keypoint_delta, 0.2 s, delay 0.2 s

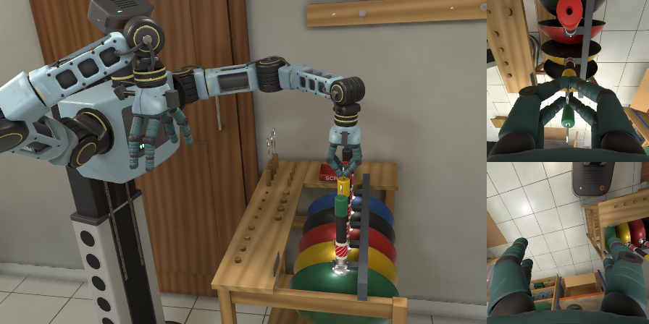R -189 354 888, 0 100 0, 46 0 89, 112, tips 19 -66 131, 19 66 131, -19 66 131, -19 -66 131. L 226 580 1209, -4 100 0, 97 4 -24, 0, tips 19 6 129, 19 -5 129, -19 -8 130, -19 8 130. Base. Camera 847, -3 40 91, 100 8 0

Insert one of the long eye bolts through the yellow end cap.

R501500500t500500500i500500500m500500500r500500500 L495501497505499493514500509t500489495i500517491m500520489r500481490 B500500500
